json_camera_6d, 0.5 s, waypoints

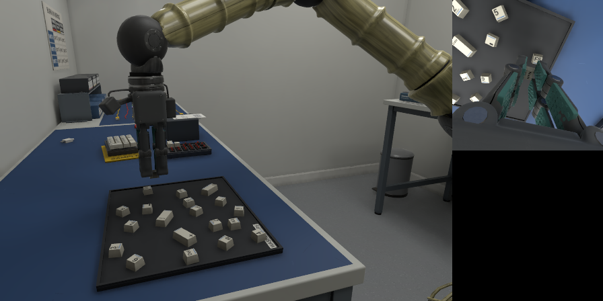R -144 29 609, 1 96 29, -34 -27 90, 15. Camera 1129, -1 -96 -28
{"arm": {"position": [-0.144, 0.029, 0.609], "rotation": [-0.942, 0.107, -0.318, -0.335, -0.267, 0.904], "gripper": 0.015}}

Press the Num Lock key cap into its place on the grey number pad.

{"arm": {"position": [-0.141, -0.017, 0.736], "rotation": [-0.459, 0.257, -0.850, -0.888, -0.119, 0.444], "gripper": 0.000}}
